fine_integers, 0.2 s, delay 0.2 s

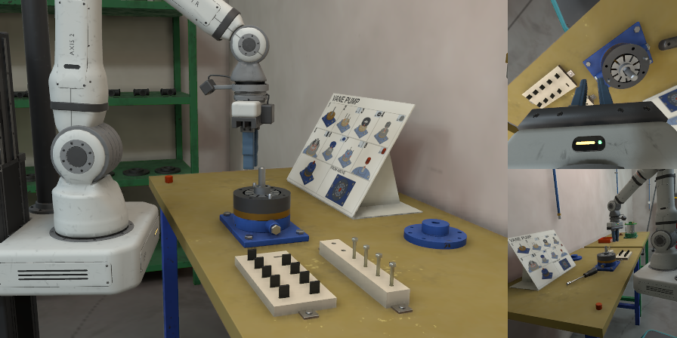R 382 -26 169, 0 1 -100, 25 97 1, 20. Base. Camera 352 -1056 368, 3 98 -20, 100 -3 0
38173,-2610,16921,3903,31145,104,1973,0,0,0

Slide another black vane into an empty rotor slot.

38017,-9908,12592,-666,31403,-26,1973,-9,0,0
